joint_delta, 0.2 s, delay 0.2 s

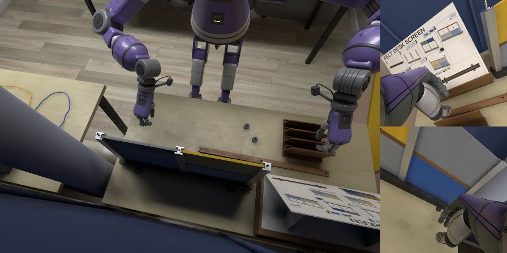R joints 45 53 -49 123 18 -79 68, 441 -211 863, 0 0 -100, 98 -19 0, 19, tips 15 30 124, 24 64 125, 7 64 125, -9 40 66. L joints 76 86 -69 111 54 -51 51, 467 420 962, 0 0 -100, -97 -23 0, 20, tips 15 -30 124, 24 -64 125, 7 -64 125, -10 -40 66. Torso joints 471. Base. Camera 799 63 1657, -40 -12 -91, -20 98 -4

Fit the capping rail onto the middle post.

R500500500500500500500499t500500500i500499500m500500500r500500500 L500500500500500500500513t500517502i498480503m498515486r500501500 B500500500
